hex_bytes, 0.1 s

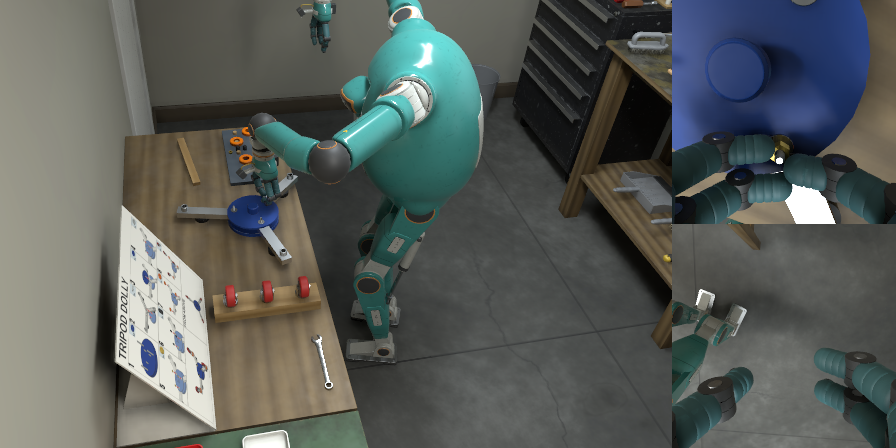R -2 977 2022, 0 100 0, -35 0 94, 40, tips 0 -29 145, 12 28 146, -12 28 146. L -140 1149 1410, 0 100 0, -58 0 82, 0, tips 0 9 129, 12 -13 131, -12 -2 128. Base. Camera 1187, 3 66 75, 100 -5 0

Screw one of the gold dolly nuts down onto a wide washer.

800800800800800800B028008008008008008008008008008007F27FE8057FFA3DFFF800800800800800800800800800800800800
